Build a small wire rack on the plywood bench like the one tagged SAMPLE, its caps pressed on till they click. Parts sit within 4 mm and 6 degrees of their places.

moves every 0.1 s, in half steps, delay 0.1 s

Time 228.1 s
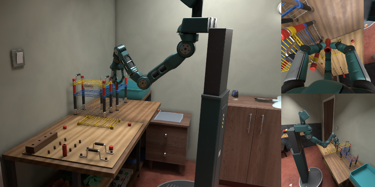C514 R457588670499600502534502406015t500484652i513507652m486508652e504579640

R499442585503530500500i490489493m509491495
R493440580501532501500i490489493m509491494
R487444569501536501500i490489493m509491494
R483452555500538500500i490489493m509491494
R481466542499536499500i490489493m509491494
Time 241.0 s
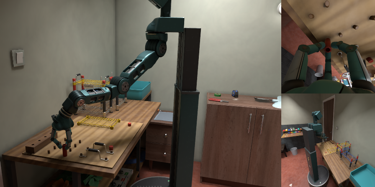C514 R408639514501600500596499527020t500482652i515509652m483510652e471574565

Rt500501500i499499500m501500500
Rt500504498i494496497m505497497
Rt500508495i489494493m511494494
Rt500511494i486492491m514492492
R500496500i487492493
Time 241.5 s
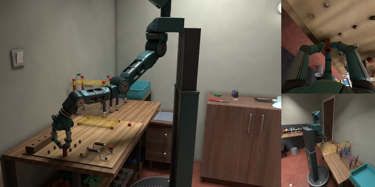C514 R407639514500600500596499527016t500485652i513508652m485509652e471574565

R501476501
R501454501
R500438503
R499430507500502500500
R499428528500508500500
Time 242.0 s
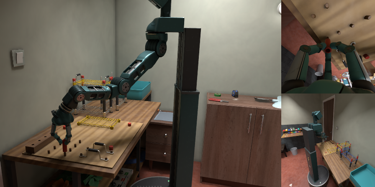C514 R408629515500600500596500527015t500485652i513507652m485509652e471575566

R499430552500516500500
R499442579500524500500
R499452598500528500500
R498464608501530499500
R498468608501532499500
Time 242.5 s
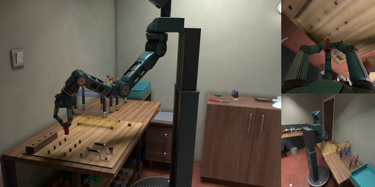C514 R407615530499600499599501512015t500485652i513507652m485509652e471581573

R497472609501532499500
R497472609501532499500
R495472611501532499500
R494474612501532499500
R493474611501532499500
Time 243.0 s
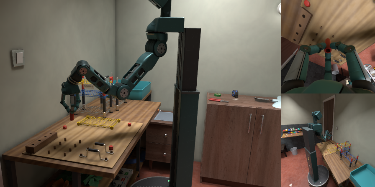C514 R407607558500600499599500483015t500485652i513507652m485509652e470587584

R491474610503530500500
R492474608503530500500
R492474608501530499500
R490472608501530499500
R487472608501530501500
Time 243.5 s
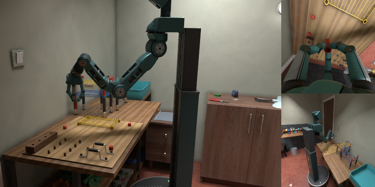C514 R404600586500600500590500457015t500485652i513507652m485509652e465588595

R487472608501530501500
R487470608503530500500
R487470606503528500500
R485468604501528501500
R485466604501528501500
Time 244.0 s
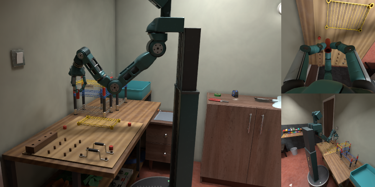C514 R400592617499600501574501433015t500485652i513507652m485509652e456583611

R485462604501528501500
R485460604501528501500
R486456600501528501500
R489452600503530500500
R492450600503530500500
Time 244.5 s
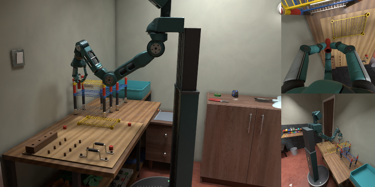C514 R397582642499600501556501417015t500485652i513507652m485509652e450575623

R500454602501532501500
R510462603501532501500
R522476605500534500500
R530488604500536500500
R539496604500536500500
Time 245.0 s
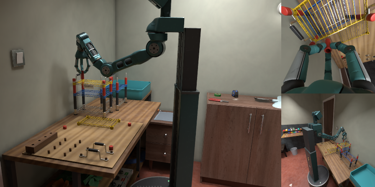C514 R398572669500600502530502405015t500485652i513507652m485509652e446563638

R544500601500536500500
R548500599499538501500
R552502595499538501500
R556502587500538500500
R554500577500534500500
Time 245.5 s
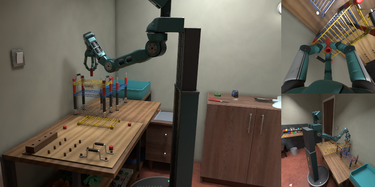C514 R411572698500600500493500400015t500485652i513507652m485509652e453558657

R543498560500528500500
R531500541500520500500
R515500519
hold
R499500499501500499500
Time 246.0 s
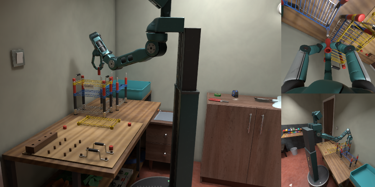C514 R419572710500600500475500403015t500485652i513507652m485509652e456557663

hold
hold
hold
Ri487494493m513492492
hold
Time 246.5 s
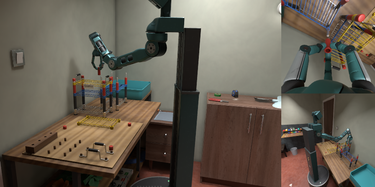C514 R419572709500600501475501403015t500485652i513507652m485509652e456556663

hold
R511502502497500500500
R520506504
R522508506497500500500
R514508505
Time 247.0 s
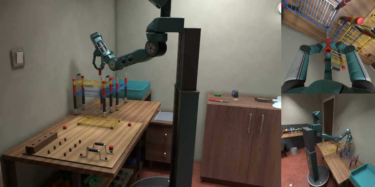C514 R421573710500600499475499403015t500485652i513507652m485509651e457558663

R507508504499500501500
R503512500i487494493m513492493
R501514499i487494493m513492493
R500514500i487494493m513492493
R500510500i487494493m513492493
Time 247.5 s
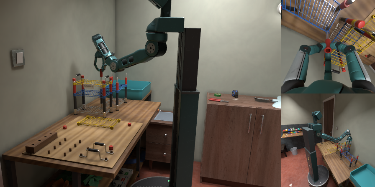C514 R423576710499600498475498403015t500485652i513507652m485509651e458560664

Ri487494493m513492493
Ri487494493m513492493
Ri487494493m513492493
R499502499t500508496i488495494m511492494
R500520500t500507497i490496495m509493495
R500542500t500506497i492497496m508494496
R500556500t500505498i493497497m507495497
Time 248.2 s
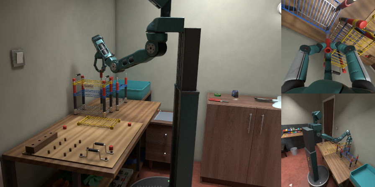C514 R423578710499600498475498403015t500485652i513507652m485509652e459562663

R500562500i493498497m506495497
R500564500t500504498i494498497m506495497
R501562499501500499500i494498497m506496497
R501554499i495498497m505496497
R500544500i495498498m505496497
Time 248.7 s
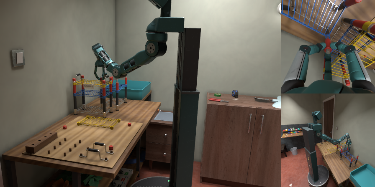C514 R423594711500600498475499403016t500484652i513508652m485509652e463571660

R500526500i495498498m505496497
Ri495498498m505496497
Rt500504499i495498498m505496498
hold
Rt500503499i496499499m504497499
Rt500501499i499500499m501499499
R500494500t500499500i501500500m500500499
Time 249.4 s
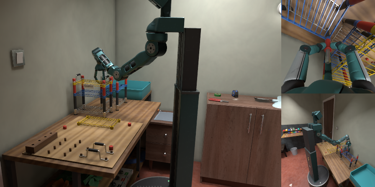C514 R423600710500600499475499403016t500484652i514508652m484509652e464574659

R500476500t500499500i501501500m499501500
R500454500t500498500i502501500m498501500
R500438500t500497500i502501500m498501500
R500430500t500494500i506503500m495503500
R501424499501498501500t500489500i510506500m490506500
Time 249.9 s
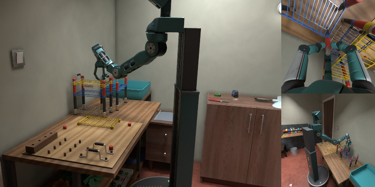C514 R423592710500600499475499403021t500482652i516509652m482510652e462570661

R503426497503494500500t500485500i514508500m486508500
R508442485508484499500t500482500i516509500m484509500
R515462474514474499500t500482500i517510500m483510500
R522486458517468499500t500482500i517510500m483510500
R525502445517464499500t500482500i516509500m483510500
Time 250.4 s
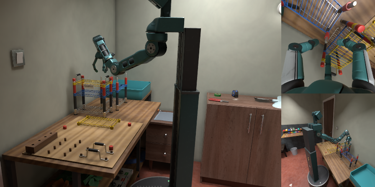C514 R425576708499600505485505401064t500459653i534520652m464521652e460566661

R523516429516464500500t500482500i516509500m484509500
R516522418514464499500t500482500i516509500m484509500
R504526405513464501500t500483500i516509500m484509500
R494528396510464501500t500486500i516509500m484509500
R485528388506466500500t500485499i516509498m485509497
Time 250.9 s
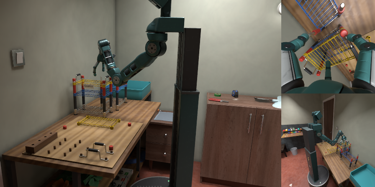C514 R429579689495598519517519403122t500431653i559534653m439535653e464583646

R479526388504470498500t500484496i515509495m485509494
R475522390501472499500t500484493i514508492m486508491
R474522391500472500500t500486493m491505494
R474522391499470499500m496502497
R474526394497468495500t500497499
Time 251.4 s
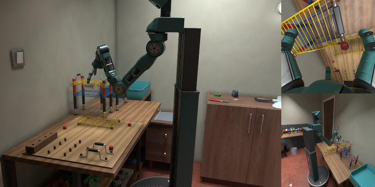C514 R423586657489597521546524414148t500404646i582547646m417548645e468593624

R478538401497466492500
R483556410495464490500t500501500
R490576427494464489500
R495592445492464488500
R500604460489466488500
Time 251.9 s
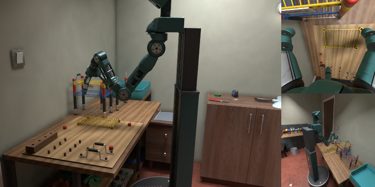C514 R419598635491598515570517430148t500403645i583548645m416548645e475598615

R504608471488468489500
R506608484487472491500
R508604494488474492500
R510584501488480495500
R509560505491486498500
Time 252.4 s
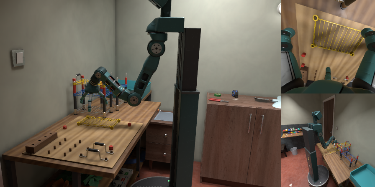C514 R420626628499600504587503452148t500403645i583548645m416548645e491606616

R504530504496492499500
hold
hold
hold
hold
hold
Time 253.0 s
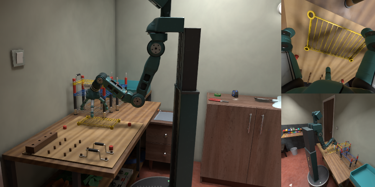C514 R422634629500600500591500458148t500403645i583548645m416548645e495608618

R500508503
R502518504
R503530503500502500500
R503536503
R501540501
R500540500
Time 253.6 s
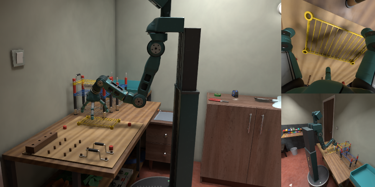C514 R422639629500600500590500457148t500403645i583548645m416548645e498609618

R500536500
R500532500
R500524500
R500514500
R500506500
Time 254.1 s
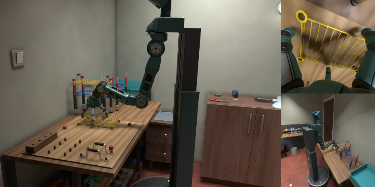C514 R422648629500600500590500457148t500403645i583548645m416548645e501610617

hold
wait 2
Rt500506504i497498503m504498504
Rt500511507i492495506m509495507
Rt500512507i491495507m510494507
Rt500510504i490494506m512493505
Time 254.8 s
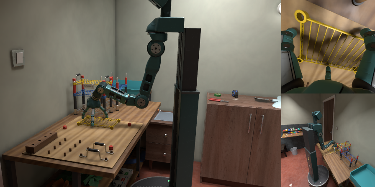C514 R422649629500600500590500457148t500409649i581547647m419547648e501610617

Rt500507501i490494503m505497501
Rt500499499i494497502m507496503
Rt500510502i480489506m523487507
Rt500522505i466481507m540477508
Rt500527505i461477506m544474506
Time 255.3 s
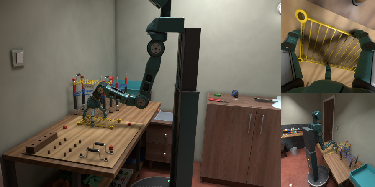C514 R422649629500600500590500457148t500417652i573542651m425543651e501610617

hold
hold
R501476499m543475506
R499450499
R488422495499502501500i462479505
R481406494500504500500
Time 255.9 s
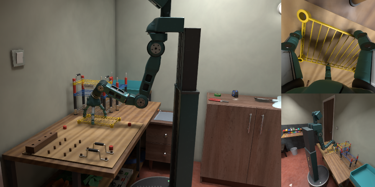C514 R422644629500600500590500457148t500419652i571541652m425543651e500609617

R473396495501508499500
R467394498501510499500i463480505m543474506
R462394504500512500500i463480505m543474506
R459394510501512501500t499523504i463480505m543474506
R460396515501514501500t499523504i463481505m543474506
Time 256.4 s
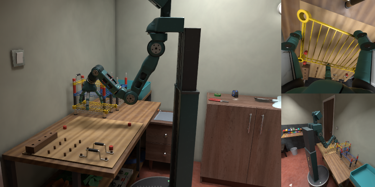C514 R415618629499600501587501451148t500419652i571541652m425543651e482602617

R460398521501516501500t499523504i463481505m543474506
R459398528501516501500t499523504i463481505m544474506
R463402536501518501500t499523504i463481505m544474506
R465410552501520501500t499523504i463482505m544474506
R470418567501522501500t499523504i463482505m544474506
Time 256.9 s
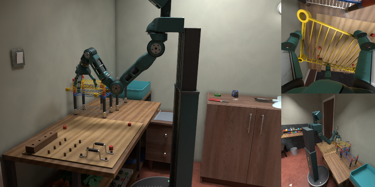C514 R404592635498600503579503439148t500419652i571541652m425543651e460587620

R479428581501522501500t499523504i463482505m544473506
R488440591501524501500t499523504i463482505m544473506
R500450599500526500500t499524504i463483505m544473506
R510456603499528499500t499524504i463483505m544473506
R520466604497530500500t499524504i463483505m544473506
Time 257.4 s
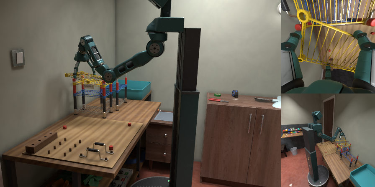C514 R399574656497600504564505424148t500419652i571541652m425543651e450571632

R529476603496530499500t499524504i463483505m544473506
R536486604497532497500t499523504i463483505m544473506
R543490605497532497500t498523504i463484505m544473506
R551496599499532499500t498523504i463484505m544473506
R557496596497534500500t498523504i463484505m544473506
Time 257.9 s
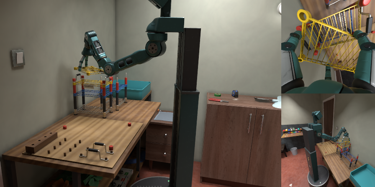C514 R406569684499600502541502409148t500419652i571541652m425543651e451563649

R562498593497534500500t498523504i463484505m544472506
R565500592499534499500t498523504i463485505m544472506
R566502591499534499500t498523504i463485505m545472506
R566502588499536499500t498523504i463485505m545472506
R569504588499536499500t498523504i464485505m545472506
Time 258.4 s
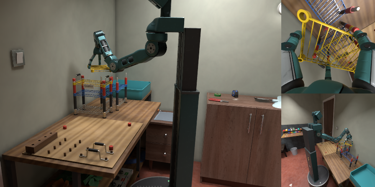C514 R422569708500600500512500401148t500419652i571541652m425543651e459560664

R568510587499536499500t498523504i464485505m545472506
R566520585500536500500t498523504i464486505m545472506
R566530582500536500500t498523504i464486505m545472506
R563538577501536501500t498523504i464486505m545472506
R558542570503534500500t498523504i464486505m545472506
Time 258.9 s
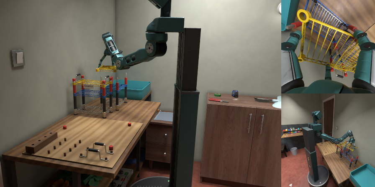C514 R439573731500600499479499402148t500419652i571541652m425543651e469558676

R544538553503526500500t498523504i464487505m545472506
R530528535501518499500t498523504i465487505m545472506
R515514516t498523504i465487505m545472506
R504502504t498523504i465487505m545472506
R500498500501500501500t498523504i465487505m545472506
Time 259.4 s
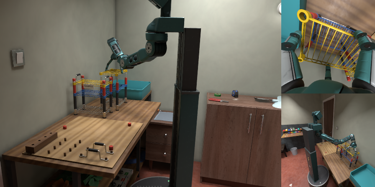C514 R450582744500600500459500409148t500419652i571541652m425543651e475557681

Rt498523504i465488505m545472506
Rt498523504i465488505m546471506
Rt498523504i465488505m546471506
Rt498523504i466488505m546471506
Rt498523504i466488505m546471506
Rt498523504i466488505m546471506
Rt498523504i466489505m546471505
Rt498523504i466489505m546471505
R503500500499498499500t498523504i466489505m546471505
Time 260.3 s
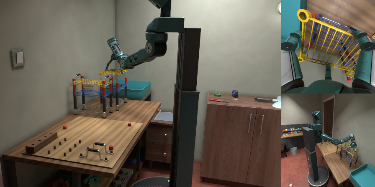C514 R450582744500600500459500409148t500419653i572541652m426543651e475558681

R503502500t498523504i466489505m546471505
R501508501t498523504i466489505m546471505
R500514500500498500500t498523504i466489505m546471505
R501514499t498523504i466489505m546471505
R501512499t498523504i466489505m546471505
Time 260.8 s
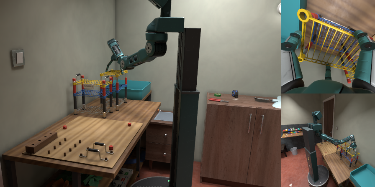C514 R450584744501600500460500408148t500420653i572541652m426543651e475559681

Rt498522504i466490505m546471505
R500502500t498522504i466490505m546471505
Rt497522504i466490505m546471505
Rt497522504i466490505m546471505
R501500499t497519503i470492505m542474506
R500516500t497513503i478497505m534478507
R500534500t497510502i482498504m529481507
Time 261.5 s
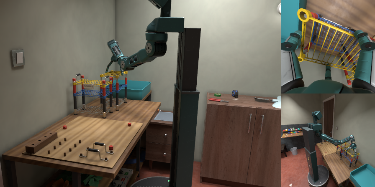C514 R450586744501600500460500408148t500420653i572542652m426543651e476560681

R500540500501500499500t497507502i485498504m525484507
R500534500t498505501i486499504m522486506
R501522499t498504501i487499504m520487506
Rt498503501i488499504m518488506
Rt498502501i489498504m517489506
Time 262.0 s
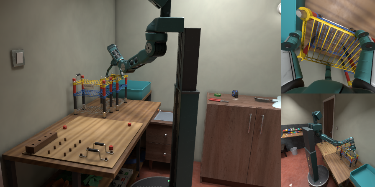C514 R450594744501600501461501408148t500419652i574543651m427542652e477564679

Rt498502500i489499503m517489505
R501502499t499501500i492499502m512492504
R501500499i497500501m504497502
R501498499t500500501i501500500m499500500
R501496499t500499500i501501499
R501492499t500498500i502501499m499500500
